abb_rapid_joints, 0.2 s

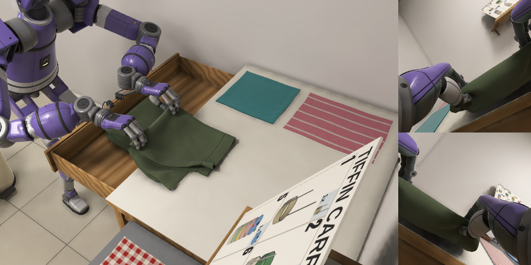R joints 81 40 -58 105 -13 -53 72, 684 -129 897, 71 4 -71, 71 4 71, 3, tips 14 38 124, 17 57 126, 4 56 126, -13 50 122. L joints 98 29 -82 102 -14 -75 88, 674 51 896, 71 4 -71, -71 -5 -71, 3, tips 18 -36 124, 24 -55 126, 5 -54 125, -13 -49 122. Torso joints 327. Base. Camera 1352 -728 1744, -43 59 -68, 82 57 -3
T_ROB_R: MoveAbsJ [80.8,39.5,-57.9,104.6,-12.6,-52.5,71.9], vmax, fine, tool0;
T_ROB_R: g_MoveTo 3.2;
T_ROB_R: Set_thumb [13.8,37.8,123.6];
T_ROB_R: Set_index [16.9,56.5,125.9];
T_ROB_R: Set_middle [3.6,55.6,125.6];
T_ROB_R: Set_ring [-13.0,49.9,122.4];
T_ROB_L: MoveAbsJ [98.0,28.9,-82.4,101.9,-14.1,-75.1,88.4], vmax, fine, tool0;
T_ROB_L: g_MoveTo 3.1;
T_ROB_L: Set_thumb [17.7,-36.3,124.0];
T_ROB_L: Set_index [24.1,-54.8,125.9];
T_ROB_L: Set_middle [4.9,-54.1,125.3];
T_ROB_L: Set_ring [-12.9,-48.9,122.5];
Set_torso [326.5];
Set_base [0.0,0.0,0.0];

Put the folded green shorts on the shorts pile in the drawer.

T_ROB_R: MoveAbsJ [87.1,39.6,-58.6,104.7,-2.5,-55.8,67.0], vmax, fine, tool0;
T_ROB_R: g_MoveTo 0.0;
T_ROB_R: Set_thumb [18.8,67.2,109.8];
T_ROB_R: Set_index [19.8,35.8,117.0];
T_ROB_R: Set_middle [4.6,45.7,121.0];
T_ROB_R: Set_ring [-12.1,49.1,122.1];
T_ROB_L: MoveAbsJ [101.9,28.8,-79.6,102.2,-5.8,-75.6,83.4], vmax, fine, tool0;
T_ROB_L: g_MoveTo 0.0;
T_ROB_L: Set_thumb [18.4,-67.1,109.7];
T_ROB_L: Set_index [19.8,-34.9,116.9];
T_ROB_L: Set_middle [4.9,-44.3,120.3];
T_ROB_L: Set_ring [-12.5,-47.2,121.7];
Set_base [0.1,0.0,0.0];
